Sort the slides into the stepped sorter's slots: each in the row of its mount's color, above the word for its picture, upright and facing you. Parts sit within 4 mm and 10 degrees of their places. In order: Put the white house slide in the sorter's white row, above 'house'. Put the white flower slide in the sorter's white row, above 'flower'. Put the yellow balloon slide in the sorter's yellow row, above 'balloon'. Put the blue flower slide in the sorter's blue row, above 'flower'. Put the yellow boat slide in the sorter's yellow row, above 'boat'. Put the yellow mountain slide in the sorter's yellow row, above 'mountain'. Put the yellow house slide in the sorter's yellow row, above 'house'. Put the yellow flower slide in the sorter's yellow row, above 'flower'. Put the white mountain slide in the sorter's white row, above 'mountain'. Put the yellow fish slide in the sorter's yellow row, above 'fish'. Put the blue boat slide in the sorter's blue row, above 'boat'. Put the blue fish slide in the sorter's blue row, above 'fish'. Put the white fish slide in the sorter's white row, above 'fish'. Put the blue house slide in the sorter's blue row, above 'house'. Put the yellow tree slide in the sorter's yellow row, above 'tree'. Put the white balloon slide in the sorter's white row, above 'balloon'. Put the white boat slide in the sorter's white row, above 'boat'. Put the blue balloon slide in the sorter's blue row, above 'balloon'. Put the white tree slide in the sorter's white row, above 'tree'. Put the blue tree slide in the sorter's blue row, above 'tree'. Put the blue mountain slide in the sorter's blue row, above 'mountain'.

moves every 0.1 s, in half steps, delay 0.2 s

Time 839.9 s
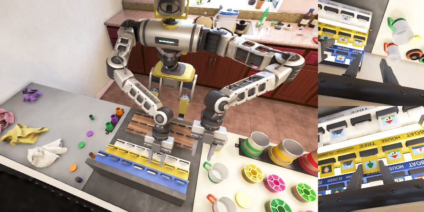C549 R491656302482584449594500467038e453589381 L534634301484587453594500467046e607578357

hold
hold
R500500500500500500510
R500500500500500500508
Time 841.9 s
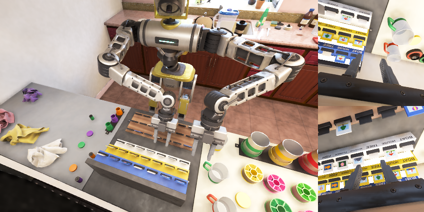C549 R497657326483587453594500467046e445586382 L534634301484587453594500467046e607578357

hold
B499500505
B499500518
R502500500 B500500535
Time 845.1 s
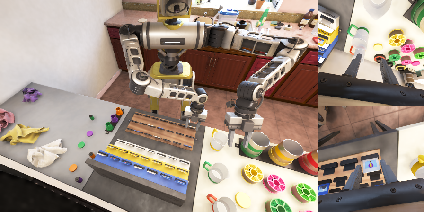C549 R540678358492597479594500467046e476601370 L571635311496587450600500492046e628578384

hold
R500500498500500500489
hold
hold
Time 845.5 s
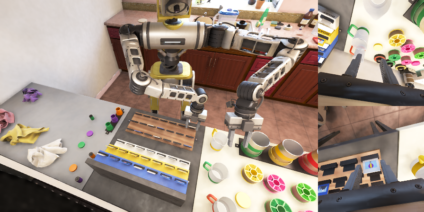C549 R540678358492597479594500467045e476602370 L571635311496587450600500492046e628578384

hold
R500494498500500500496
R499486494
R492472494
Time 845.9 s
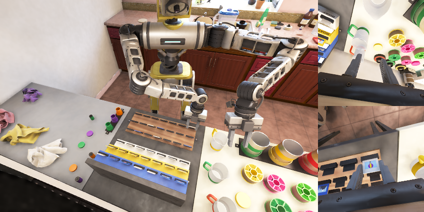C549 R540678358492597479594500467038e476602370 L571635311496587450600500492046e628578384

R484454491
R465448489
R437452485
R414464482
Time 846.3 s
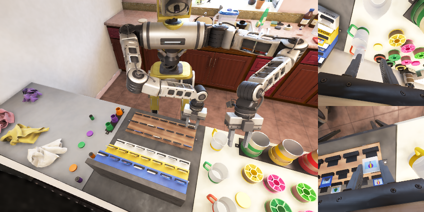C549 R538671357493597479594500467038e474598369 L571635311496587450600500492046e628578384

R399478480
R393488479
R391494479
R391498479
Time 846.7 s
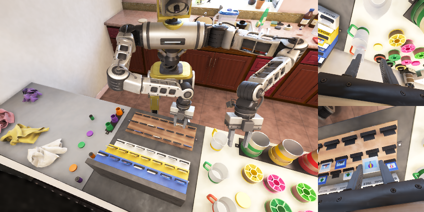C549 R519664353493597479594500467038e456591366 L571635311496587450600500492046e628578384

R391498479
R393496479
R393496479
R390498477
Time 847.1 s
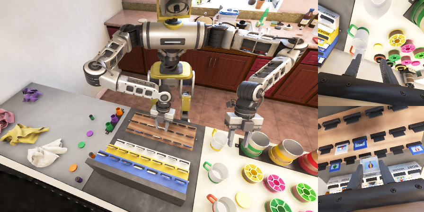C549 R495663349493597479594500467038e434588370 L571635311496587450600500492046e628578384

R390498477
R391496479
R393496479
R397498478
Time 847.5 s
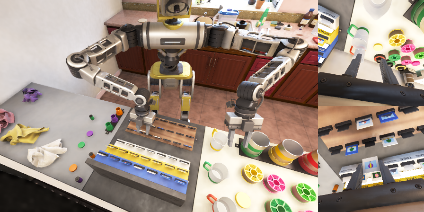C549 R471662344493597479594500467038e415585381 L571635311496587450600500492046e628578384

R403502477
R418506473
R440512470
R461514474
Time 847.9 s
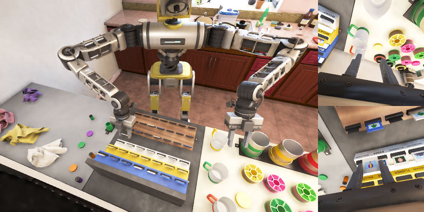C549 R450662339493598479594500467038e402584393 L571635311496587450600500492046e628578384

R481512480
R493508487
hold
hold
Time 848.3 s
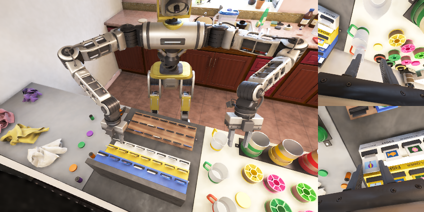C549 R442665334493598479594500467038e400585395 L571635311496587450600500492046e628578384

hold
R500512502
R501522504
R501524504
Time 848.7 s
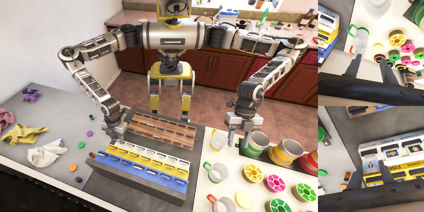C549 R442665334492597479594500467038e401585395 L571635311496587450600500492046e628578384

R501520506
R501512504
hold
hold
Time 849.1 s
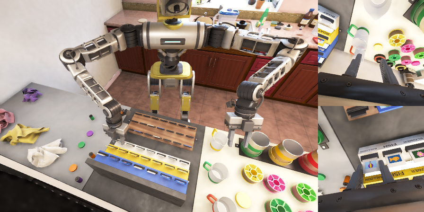C549 R443670335492597479594500467038e401587394 L571635311496587450600500492046e628578384

R500500500498500498510
R500500500498500498508
hold
hold
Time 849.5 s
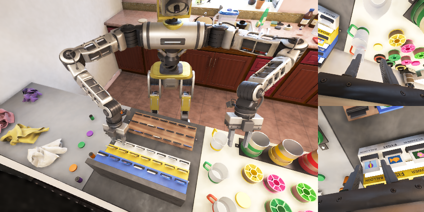C549 R443670335493597478594499467048e401587395 L571635311496587450600500492046e628578384

hold
R504498507
R508494517
R515486531
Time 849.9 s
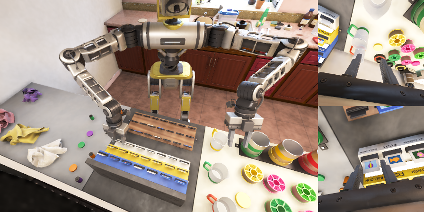C549 R443670335493597478594499467046e401587395 L571635311496587450600500492046e628578384

R525482546
R540478559495500503500
R554476566489502505500e500494500
R567476563483502506500e511494483
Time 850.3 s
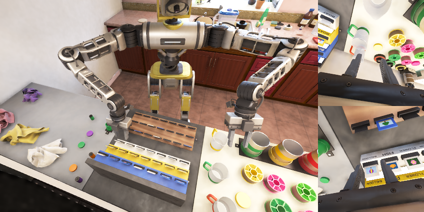C549 R447667343493597477594499467046e399586397 L571635311496587450600500492046e628578384

R578478556477500507500
R587482548475500510500
R587490542475500508500
R581504533479500507500
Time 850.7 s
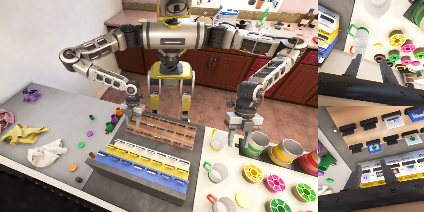C549 R462662356488592464594500467046e402586394 L571634311496587450600500492046e628578384

R572522527483502506500
R553544515487502505500
R534558507492500502500
R516558500
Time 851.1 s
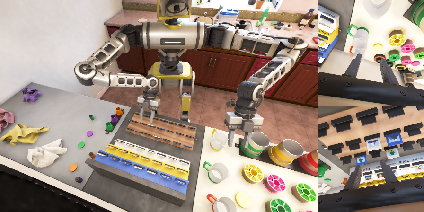C549 R479664363483585450594500466046e419594379 L571635311496587450600500492046e628578384

R507550496
R501536496500500500500
R499522496
R500510498
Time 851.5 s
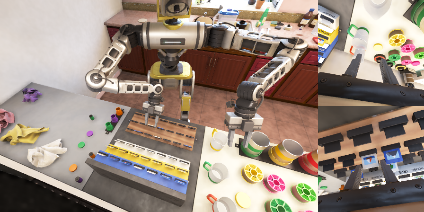C549 R482676363482584448594499466046e426603377 L571635311496587450600500492046e628578384

hold
hold
R500500500500500500489
R498500500
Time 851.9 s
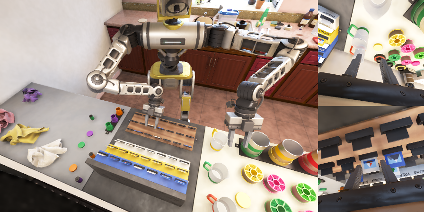C549 R482678362482584448594499466046e427605377 L571635311496587450600500492046e628578384

hold
hold
R500498500500500500496
R499492496
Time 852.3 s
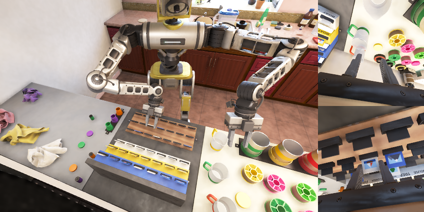C549 R482678362482584448594499466038e427605377 L571635311496587450600500492046e628578384

R498482492
R502466489
R509452484
R526450468
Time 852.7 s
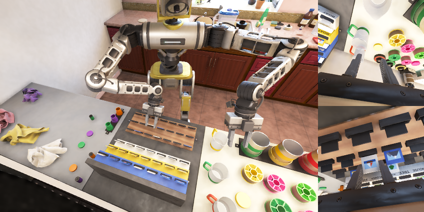C549 R482675361482584448594499466038e426603377 L571635311496587450600500492046e628578384

R540454450
R553466435
R563478424500498500500
R566488422
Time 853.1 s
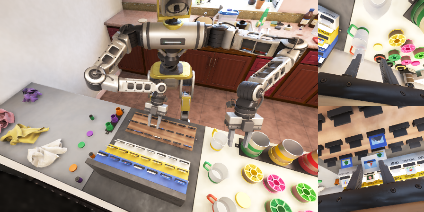C549 R488665353482584448594500466038e429597374 L571635311496587450600500492046e628578384

R566492422
R566494422
R568496421
R568496421
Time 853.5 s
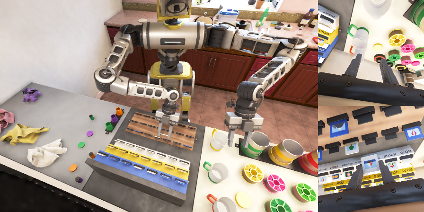C549 R502662336482584449594500467038e442595369 L571635311496587450600500492046e628578384

R565496422
R557498426
R546504432
R530510442
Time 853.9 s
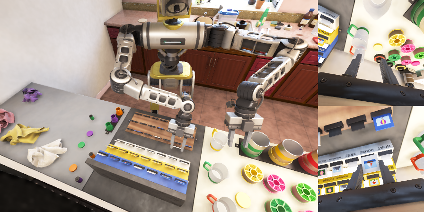C549 R516661319482584449594500467038e458595367 L571635311496587450600500492046e628578384

R516514453498498500500
R505514468
R498510482
R498504490
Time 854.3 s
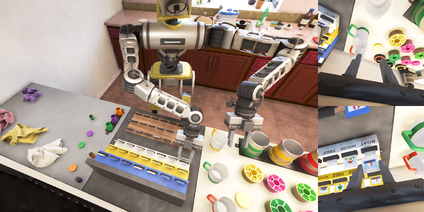C549 R522664307482584448594500467038e470597368 L571635311496587450600500492046e628578384

R499502496
hold
hold
R498512500500502500500
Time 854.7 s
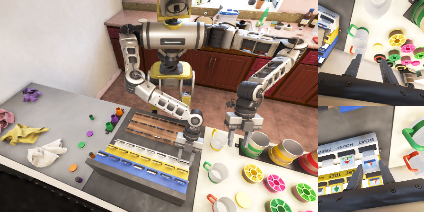C549 R522664305482584448595500468038e472598368 L571635311496587450600500492046e628578384

R498524502
R501526504
R501520506
R501512504
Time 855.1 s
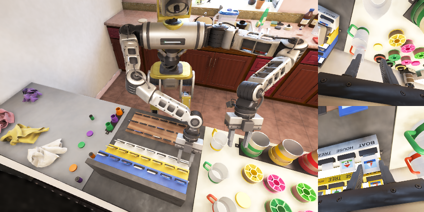C549 R522668306482584448594500467038e472600369 L571635311496587450600500492046e628578384

hold
hold
R500502500502500500510
R500502500502500502508
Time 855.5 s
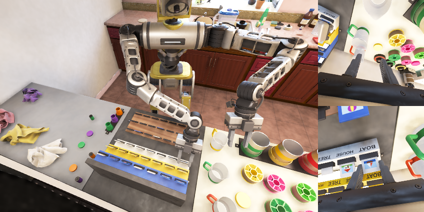C549 R522670306482583448594500467038e473601369 L571635311496587450600500492046e628578384

R500500500
hold
R500498502
R502496508
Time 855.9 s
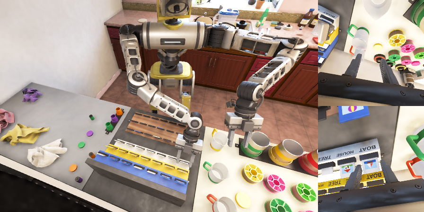C549 R522670306481584449594501467046e473601369 L571635311496587450600500492046e628578384

R505494515
R511490532
R517486547
R519488559
